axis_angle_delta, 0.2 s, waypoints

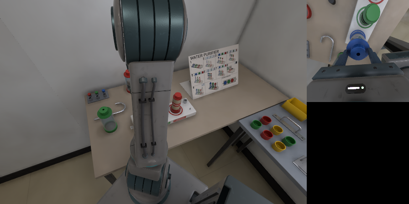R 316 -249 1067, -1 0 -100, -100 5 1, 62. Base. Head -52 49. Camera -29 88 1609, 40 -52 -75, -79 -61 0

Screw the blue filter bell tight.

position: 0.0 0.0 0.0; rotation: 0.03 0.00 1.00 11.4
base: 0.0 0.0 0.0
head: 0.1 0.0
